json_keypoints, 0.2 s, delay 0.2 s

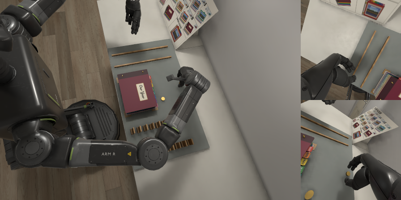R 640 -124 882, -3 0 -100, 54 84 -2, 31, tips 15 24 124, 24 69 126, 6 69 125, -10 40 66, -21 39 59. L 519 200 948, -44 -59 -67, -42 -53 74, 15, tips 15 -32 125, 24 -62 126, 6 -62 126, -10 -41 66, -21 -40 59. Base. Camera 292 -346 1592, 22 25 -94, 90 -42 9
{"right": {"points": [643.5, -123.9, 1002.4, 626.4, -145.4, 882.8, 653.6, -102.6, 882.0], "thumb": [14.7, 23.6, 124.4], "index": [23.9, 69.3, 125.6], "middle": [6.3, 69.4, 125.1], "ring": [-9.8, 40.1, 66.5], "little": [-21.0, 39.5, 59.3]}, "left": {"points": [572.6, 270.8, 1028.5, 512.0, 190.8, 960.5, 526.7, 209.2, 934.7], "thumb": [14.7, -32.0, 124.8], "index": [23.9, -62.1, 125.6], "middle": [6.4, -61.7, 125.8], "ring": [-9.9, -40.6, 65.6], "little": [-21.0, -39.5, 59.1]}, "base": [0.0, 0.0, 0.000]}

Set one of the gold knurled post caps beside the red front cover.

{"right": {"points": [668.5, -118.1, 971.6, 655.3, -140.3, 851.7, 681.1, -96.2, 851.6], "thumb": [14.4, 23.6, 124.6], "index": [23.9, 69.4, 125.7], "middle": [6.3, 69.4, 125.2], "ring": [-9.8, 40.4, 66.8], "little": [-21.5, 39.6, 59.1]}, "left": {"points": [572.8, 270.8, 1028.3, 512.2, 190.9, 960.2, 526.7, 209.1, 934.7], "thumb": [14.7, -32.1, 124.8], "index": [23.8, -61.4, 126.0], "middle": [6.4, -61.5, 125.6], "ring": [-9.9, -40.6, 65.1], "little": [-21.5, -39.5, 58.5]}}
